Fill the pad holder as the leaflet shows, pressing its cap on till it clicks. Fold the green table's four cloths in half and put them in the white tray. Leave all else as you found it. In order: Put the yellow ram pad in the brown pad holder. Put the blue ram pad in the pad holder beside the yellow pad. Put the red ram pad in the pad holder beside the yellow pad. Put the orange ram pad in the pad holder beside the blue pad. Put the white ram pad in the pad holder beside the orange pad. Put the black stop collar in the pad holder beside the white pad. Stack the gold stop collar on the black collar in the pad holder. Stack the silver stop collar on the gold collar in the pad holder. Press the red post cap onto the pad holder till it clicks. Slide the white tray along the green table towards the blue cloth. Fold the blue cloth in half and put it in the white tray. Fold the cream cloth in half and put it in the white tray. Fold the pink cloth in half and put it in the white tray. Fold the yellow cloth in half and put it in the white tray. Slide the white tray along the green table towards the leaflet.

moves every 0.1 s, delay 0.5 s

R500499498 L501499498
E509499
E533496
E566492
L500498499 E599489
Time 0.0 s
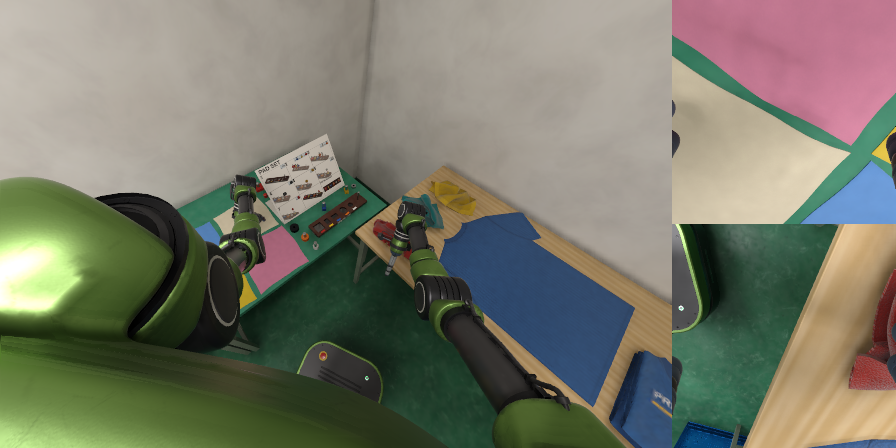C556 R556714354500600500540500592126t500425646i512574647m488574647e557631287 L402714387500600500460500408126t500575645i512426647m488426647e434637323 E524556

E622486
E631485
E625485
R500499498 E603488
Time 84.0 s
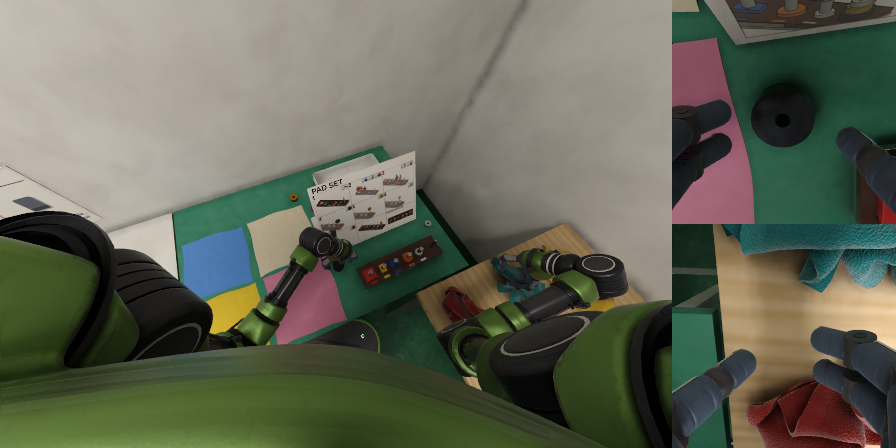C562 R639684302500600500551500414034t500474645i512525646m488525646e574653251 L499705320500600499598500519066t500542646i512459647m488459647e435655244 E508562

hold
Lt500496500i500504500m500504500
Lt500495500i500505500m500505500
Lt500495500i500505500m500505500
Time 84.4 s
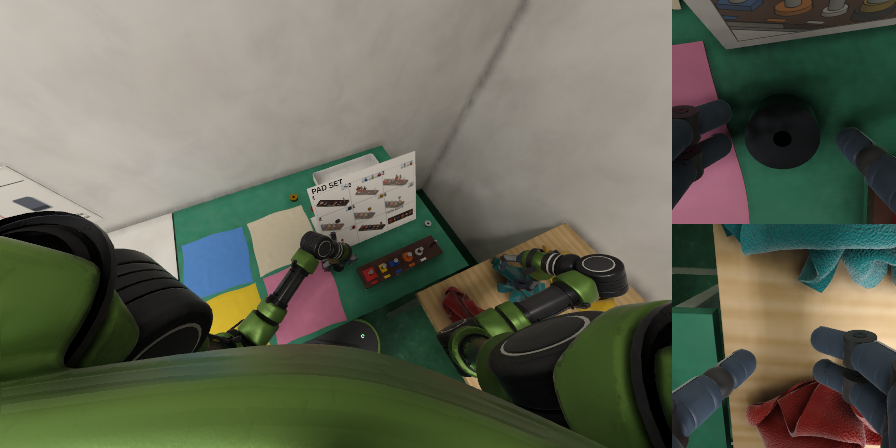C562 R639684302500600500551500414034t500474645i512525646m488525646e574653251 L499710319500600500598500518066t500542646i512459647m488459647e435655244 E508562

Lt500495500i500505500m500505500
Lt500495500i500505500m500505500
Lt500495500i500505500m500505500
Lt500494500i500505500m500505500
Lt500494500i500505500m500505500
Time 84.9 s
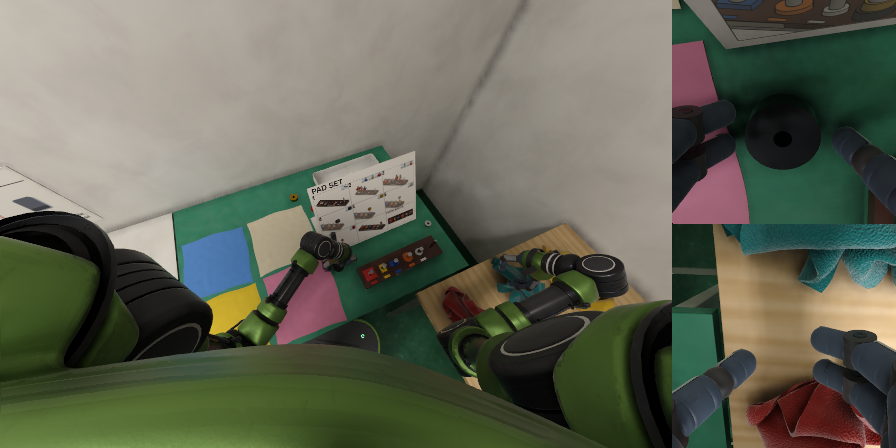C562 R639684302500600500551500414034t500474645i512525646m488525646e574653251 L499710319500600500598500518059t500539646i512463647m488463647e435655244 E508562

Lt500494500i500505500m500505500
Lt500499500i500505500m500505500
Li500501500m500505500
Lt500495498i500503499m500503499
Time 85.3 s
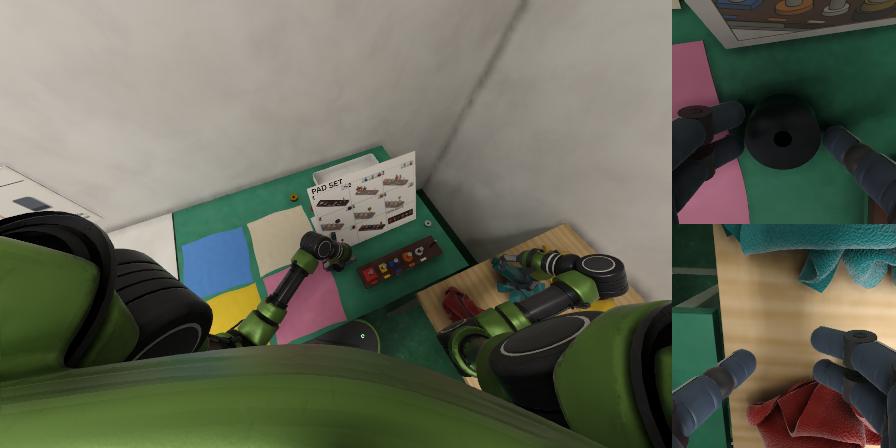C562 R639684302500600500551500414034t500474645i512525646m488525646e574653251 L499710319500600500598500518048t500533646i512468647m488468647e435655244 E508562

Lt500488497i500507498m500506498
Lt500484495i500511497m500509497
Lt500488497i500508498m500508498
Li500509498
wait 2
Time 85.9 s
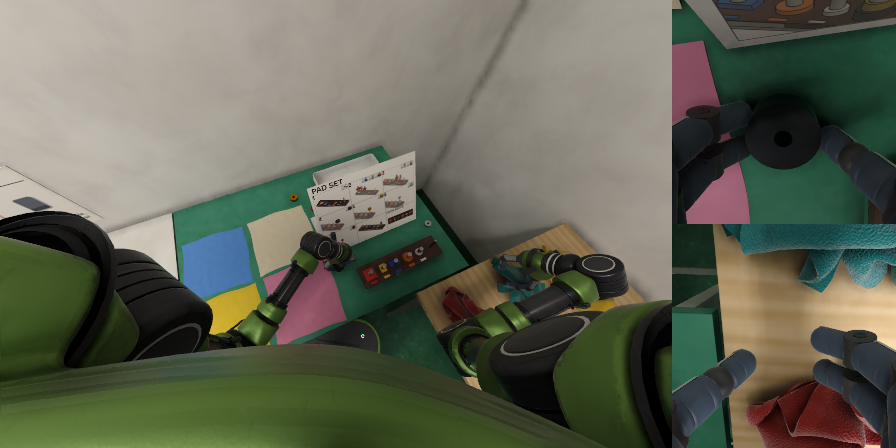C562 R639684302500600500551500414034t500474645i512525646m488525646e574653251 L499710319500600500598500518040t500530646i512472647m488473647e435655244 E508562

L499494499
L499488499
L499478500
L499470500
L500462500t500488497i500510498m500509498
L503458500t500486496i500511497m500510497
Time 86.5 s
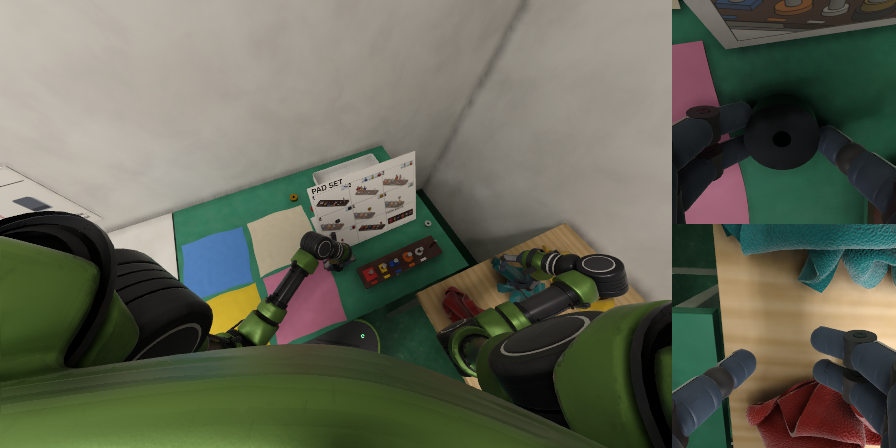C562 R639684302500600500551500414034t500474645i512525646m488525646e574653251 L499710319500600500598500518038t500528645i512472647m488473646e435655244 E508562

L512459501500502500500t500485496i500512497m500511497
L521465503500504500500i500513497m500512497
L531474506500507500500
L537484507500509500500
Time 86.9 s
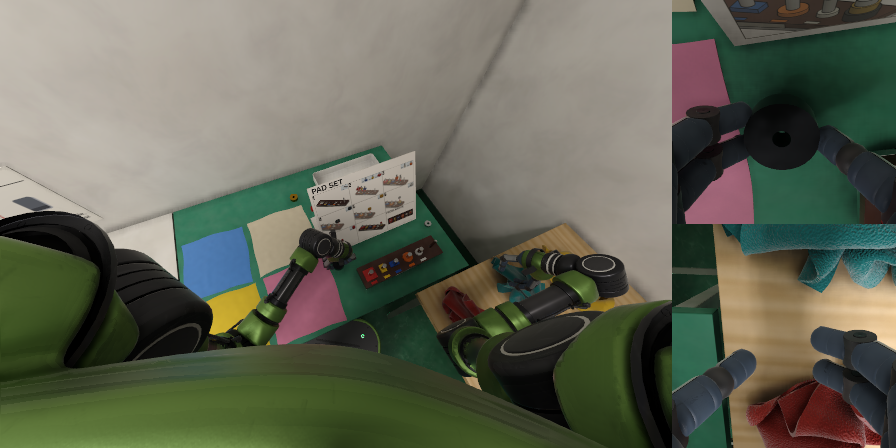C562 R639684302500600500551500414034t500474645i512525646m488525646e574653251 L499704319500600500598500518038t500528645i512472647m488473647e435655244 E508562

L541491507500511500500
L543495507500511499500
L543496508500511499500
L543497508500511499500
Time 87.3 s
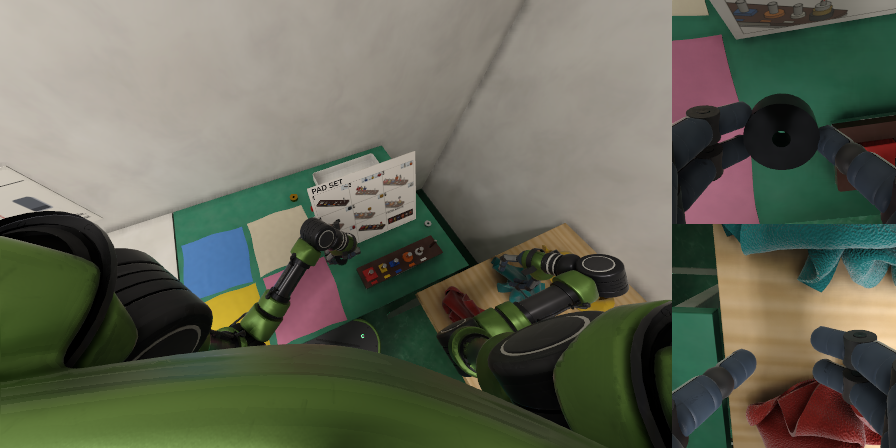C562 R639684302500600500551500414034t500474645i512525646m488525646e574653251 L503690320500600500599500516037t500527645i512472647m488473646e438655248 E508562

L543497508500511499500
L543497507500511499500
L543497507500511499500
L542497508500511499500
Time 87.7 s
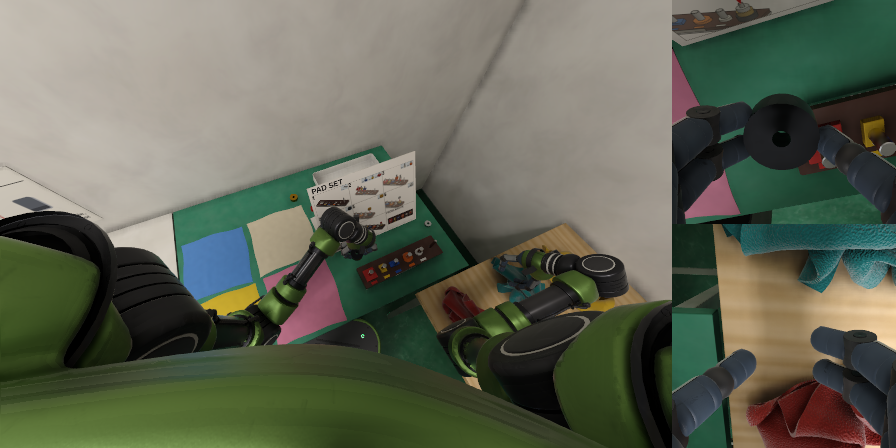C562 R639684302500600500551500414034t500474645i512525646m488525646e574653250 L517686323499600500600501504037t500527645i512472647m488473646e446656259 E508562

L542497508500511499500
L542496508500511499500
L543496507501511500500
L543496507501512500500
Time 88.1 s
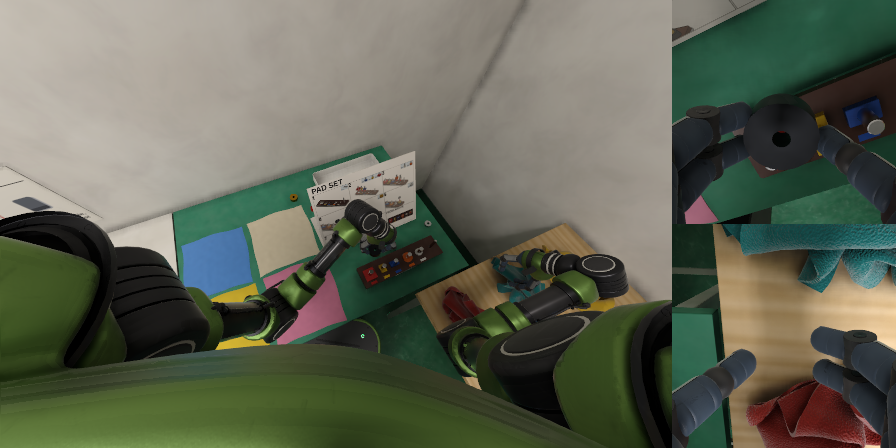C562 R639684302500600500551500414034t500474645i512525646m488525646e574653250 L533686326500600500600500490037t500527645i512472647m488473646e457654269 E508562

L543497507500512499500
L542497508500511499500
L542496508500511499500
L542496508501511499500
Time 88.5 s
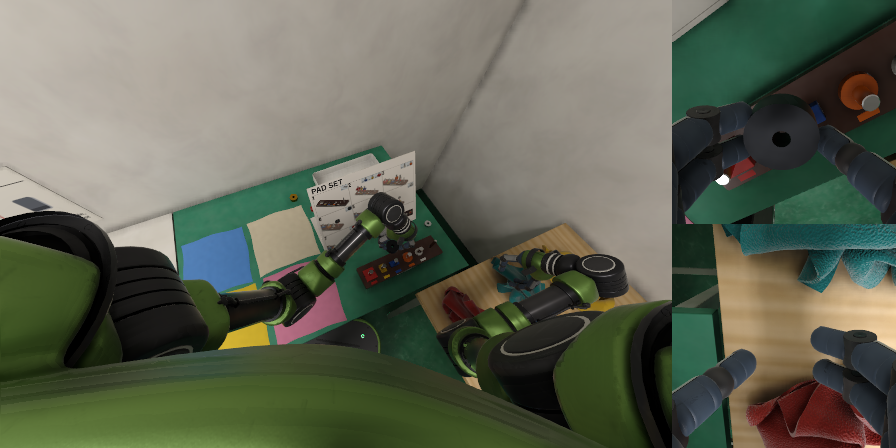C562 R639684301500600500551500414034t500474645i512525646m488525646e573653250 L549685329500600500597500476037t500527645i512472647m488473646e468649278 E508562

L542496507500511499500
L542498507500511499500
L539500507500509499500
L533503506501506499500
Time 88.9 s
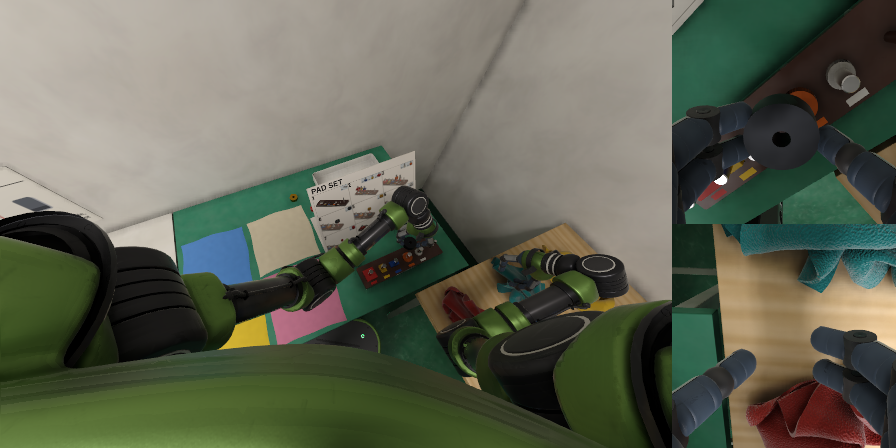C562 R639684301500600500551500414034t500474645i512525646m488525646e573653250 L565685332500600500593500462037t500527645i512472647m488473646e481642286 E508562

L521506504501503499500
L510507501
L502505499
hold
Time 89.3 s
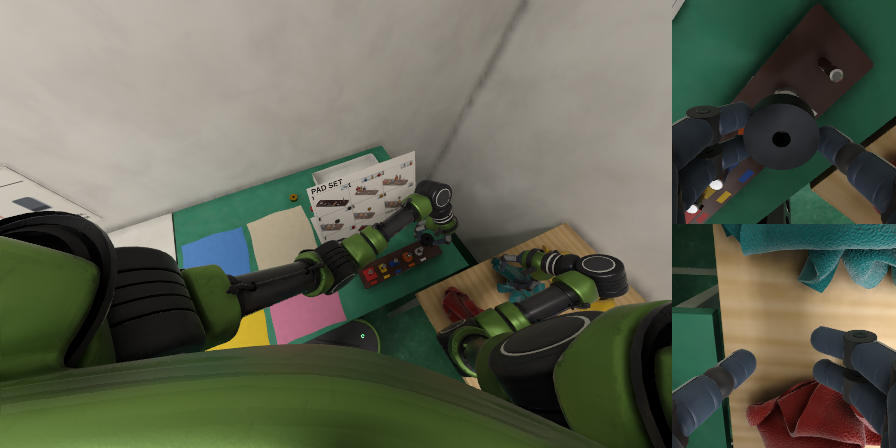C562 R639684301500600500551500414034t500474645i512525646m488525646e573653250 L580684335500600500587500450037t500527645i512472647m488473646e495630293 E508562

L499499499
hold
hold
hold
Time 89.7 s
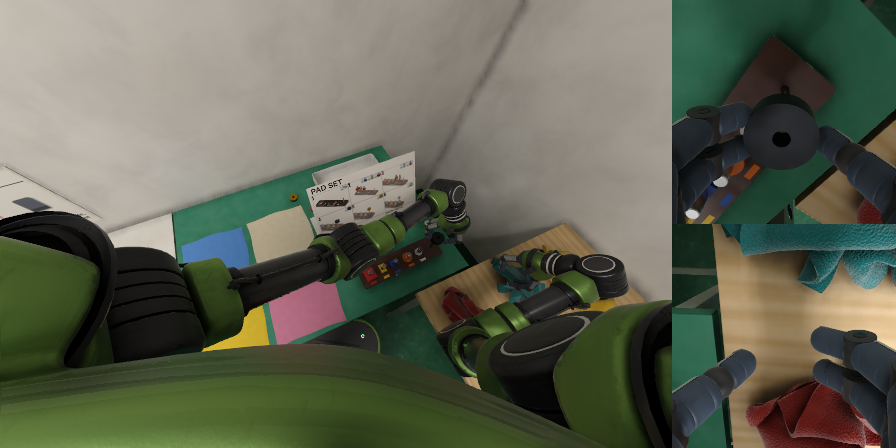C562 R638684301500600500551500414034t500474645i512525646m488525646e573653250 L590687337500600500584500445037t500527645i512472647m488473646e504619298 E508562

R499501499
R499506499e501507501 Le501505501
R499512499e501513501 Le501513500
R499516499e502519501 Le500519500
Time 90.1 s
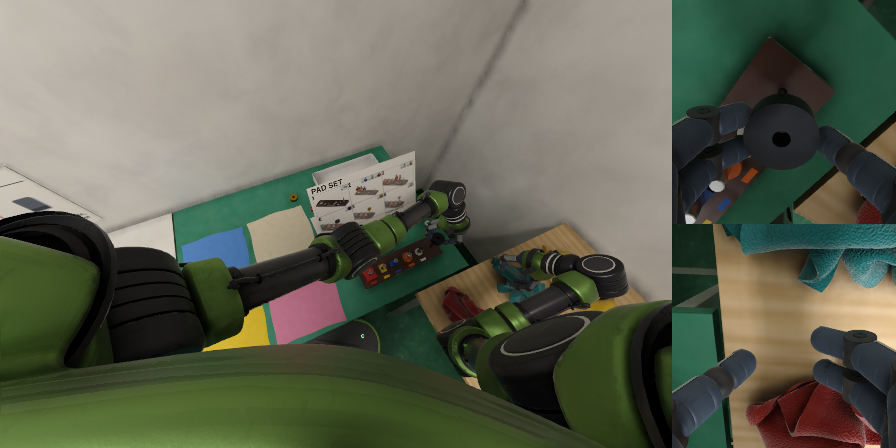C562 R639684301500600500551500414034t500474645i512525646m488525646e573653250 L590688337501600500584500445037t500527645i512472647m488473646e504619298 E508562

R499517499e502520501 Le501520500
R499518499e501520501 Le501519501
R499516499e501518501 Le501516501
R498513499e501514501 L499498499e502511502
